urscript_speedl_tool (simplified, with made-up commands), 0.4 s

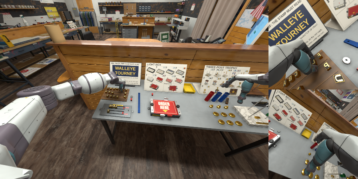R 625 396 412, 0 100 0, 12 0 99, 119, tips 21 -14 152, 30 130 154, 6 130 155. L -127 652 726, 0 100 0, -30 0 -95, 15, tips 22 -33 153, 23 -83 155, 9 -55 92. Base. Head 7 42. Camera 688, 0 67 74, 100 0 0

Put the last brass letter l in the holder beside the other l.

right: speedl(in_tool([0.000, 0.000, 0.000, 0.00, 0.00, 0.00]), a=5)
right: rq_move(0)
right: set_thumb([0.000, 0.000, 0.000])
right: set_index([0.000, 0.000, 0.000])
right: set_middle([0.000, 0.000, 0.000])
left: speedl(in_tool([0.000, 0.000, 0.002, 0.00, 0.00, 0.00]), a=5)
left: rq_move(234)
left: set_thumb([-0.002, -0.012, 0.000])
left: set_index([0.000, 0.015, 0.000])
left: set_middle([0.000, 0.000, 0.000])
set_base([0.000, 0.000, 0.000])
set_head([0.00, 0.00])
